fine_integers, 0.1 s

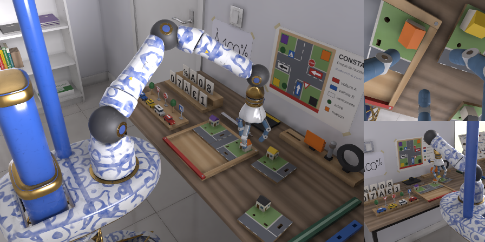R 534 -120 95, -1 -3 -100, -3 -100 3, 70, tips 0 -43 147, 37 21 147, -37 21 147. Base. Camera -178 -778 827, 44 69 -57, 84 -54 0
53426,-11995,9538,31117,-523,-158,6953,0,-4280,14694,3711,2135,14658,-3691,2145,14671,0,0,0

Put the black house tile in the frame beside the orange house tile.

50811,-16619,9914,31169,-1613,-163,6984,0,-4307,14698,3687,2171,14631,-3727,2173,14673,7,9,1
